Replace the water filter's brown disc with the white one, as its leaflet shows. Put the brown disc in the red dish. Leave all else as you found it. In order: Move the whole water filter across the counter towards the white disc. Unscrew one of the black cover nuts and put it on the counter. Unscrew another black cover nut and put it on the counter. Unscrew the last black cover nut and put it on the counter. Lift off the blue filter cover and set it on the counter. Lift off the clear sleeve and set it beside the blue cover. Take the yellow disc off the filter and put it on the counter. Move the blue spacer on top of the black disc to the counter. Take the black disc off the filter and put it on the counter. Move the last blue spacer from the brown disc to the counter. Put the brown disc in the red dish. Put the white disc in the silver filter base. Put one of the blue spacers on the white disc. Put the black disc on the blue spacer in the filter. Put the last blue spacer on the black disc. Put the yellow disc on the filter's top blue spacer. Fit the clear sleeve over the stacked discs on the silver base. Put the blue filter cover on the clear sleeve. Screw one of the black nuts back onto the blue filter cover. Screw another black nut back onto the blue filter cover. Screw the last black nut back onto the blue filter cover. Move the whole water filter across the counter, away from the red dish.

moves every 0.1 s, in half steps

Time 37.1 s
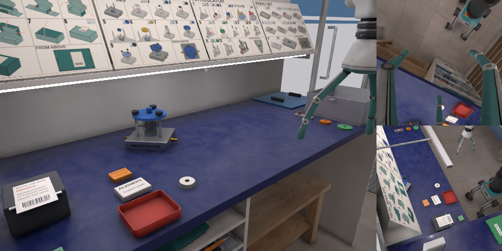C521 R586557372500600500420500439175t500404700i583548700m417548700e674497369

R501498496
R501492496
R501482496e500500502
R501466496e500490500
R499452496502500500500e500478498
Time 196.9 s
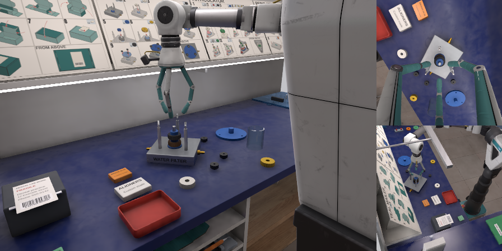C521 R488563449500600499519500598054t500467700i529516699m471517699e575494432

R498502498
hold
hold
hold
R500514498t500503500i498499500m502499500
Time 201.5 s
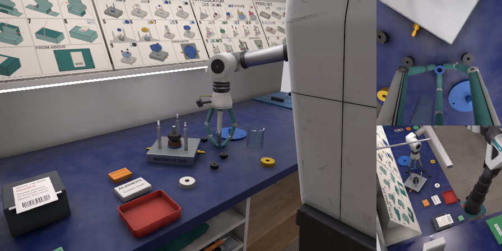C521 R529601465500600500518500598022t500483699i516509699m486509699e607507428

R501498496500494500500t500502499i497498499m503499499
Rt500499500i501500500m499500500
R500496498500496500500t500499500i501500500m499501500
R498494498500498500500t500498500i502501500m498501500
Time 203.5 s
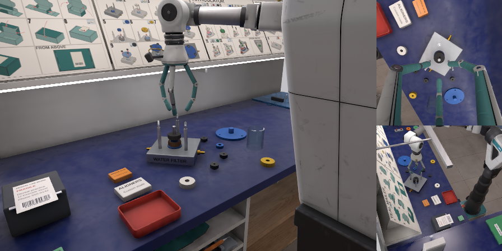C521 R489562450500600500518500598054t500467700i529517699m471517699e577493432

R487510492
hold
hold
hold
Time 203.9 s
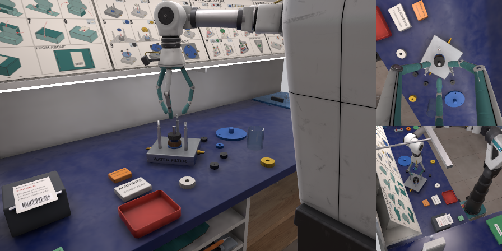C521 R488563450500600500518500598054t500467700i529517699m471517699e576494432

hold
R499520496
R499544496
R500576498
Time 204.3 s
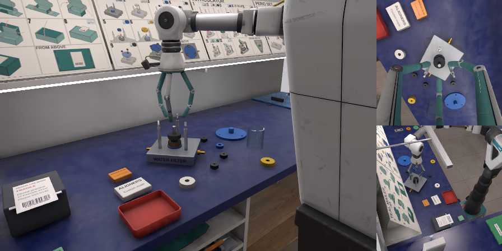C521 R488568449500600500518500598054t500467700i529517699m471517699e575495432

R500590498
R500584498
R501564496
R499534496
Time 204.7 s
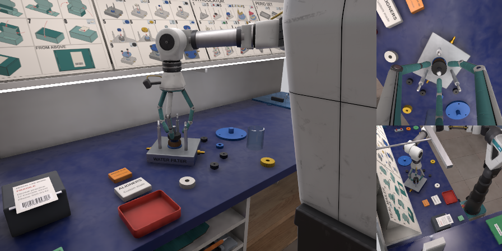C521 R488582450500600500518500598054t500467700i529517699m471517699e575502431

R499514496
hold
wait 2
Rt500503500i498499500m502499500
Rt500505500i496498500m503498500
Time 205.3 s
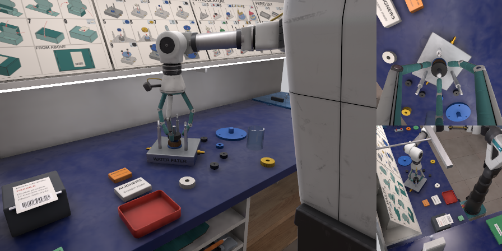C521 R488583450500600500518500598051t500469700i528516699m472516699e575503431

Rt500505500m503498500
Rt500505500i496498500m503498500
Ri496498500m503498500
Ri497498500m503498500
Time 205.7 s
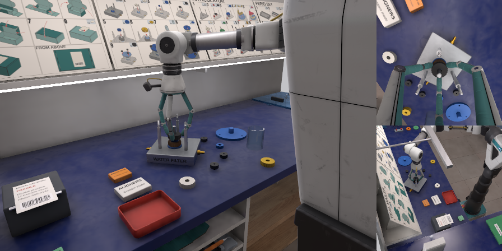C521 R488583449500600500518500598042t500474700i524514699m476514699e575503431

Rt500503499
Rt500508498i492495498m508496498
Rt500513496i485491495m514492496
Rt500514496i483490494m517491495
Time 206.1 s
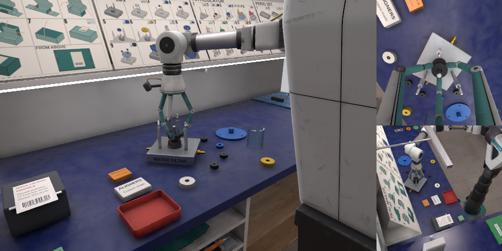C521 R488583449500600500518500598039t500476699i522513699m477513699e575503431

R500494498m516491495
R500476498
R500452498
R500418498
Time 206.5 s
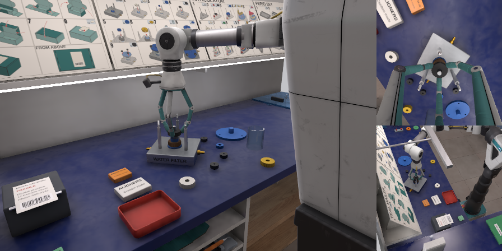C521 R488579449500600500518500598038t500476699i522513699m477513699e575502431

R503394496
R516386489
R537398478
R573432459500500498500e577470504
